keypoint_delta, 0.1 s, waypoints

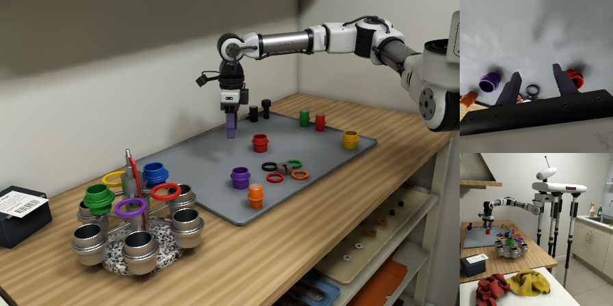R -16 437 1120, -4 100 0, 11 1 99, 57. Base. Camera 541, -2 41 91, 100 5 0

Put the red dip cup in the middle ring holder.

R531504522485500501485500501 B500501500
